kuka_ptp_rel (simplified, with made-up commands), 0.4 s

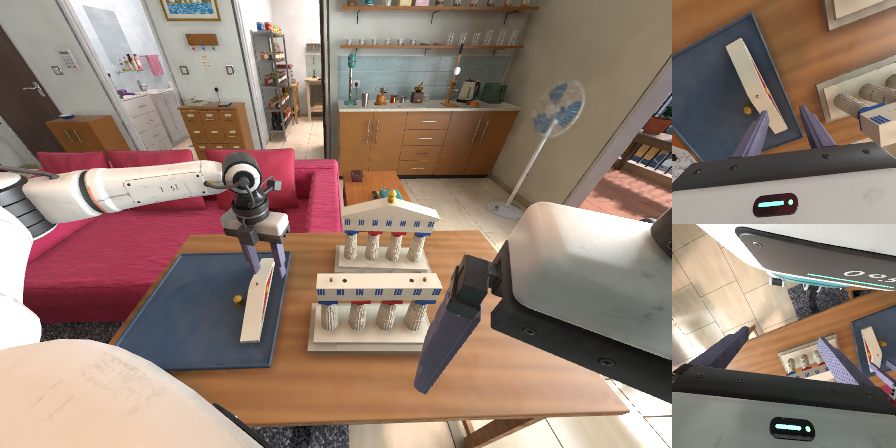R joints 115 23 -71 122 -54 101 -74, 248 -61 374, 0 0 -100, 1 100 0, 128. L joints 88 76 -90 114 -91 88 54, 391 367 162, -1 0 -100, 28 -96 0, 58. Torso joints 391. Base. Camera 146 41 594, 69 38 -61, 48 -88 0

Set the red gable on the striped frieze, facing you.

L: PTP_REL {A1 -5.51, A2 3.86, A3 -2.13, A4 -6.32, A5 -2.99, A6 -7.04, A7 4.43}
